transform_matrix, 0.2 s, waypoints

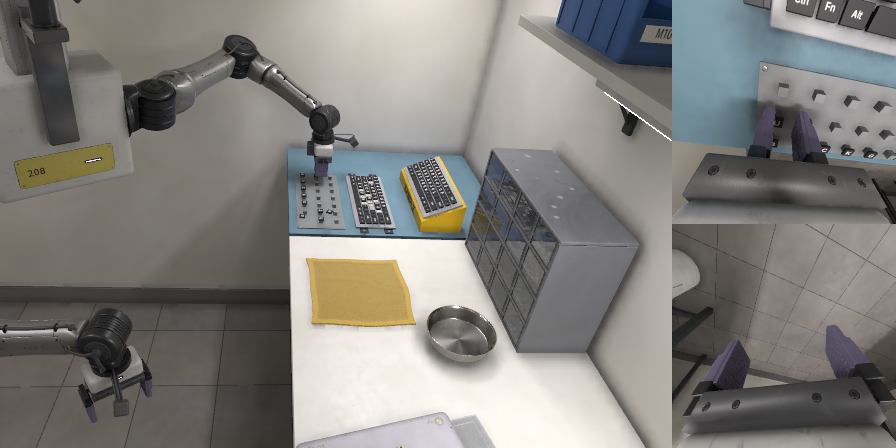R 560 -84 694, 0 0 -100, 0 -100 0, 94. L 130 713 789, 0 1 -100, 84 -54 0, 24. Camera 1301 -225 1591, -63 55 -55, 61 79 9
right matrix: 1.000 0.000 -0.001 0.560 0.000 -1.000 0.000 -0.084 -0.001 0.000 -1.000 0.694; gripper: 0.094
left matrix: 0.538 0.843 0.003 0.130 0.843 -0.538 0.008 0.713 0.009 -0.002 -1.000 0.789; gripper: 0.024

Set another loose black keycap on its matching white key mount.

right matrix: 1.000 -0.001 0.000 0.561 -0.001 -1.000 0.000 -0.084 0.000 0.000 -1.000 0.695
left matrix: 0.539 0.842 0.002 0.118 0.842 -0.539 0.004 0.706 0.004 -0.001 -1.000 0.781
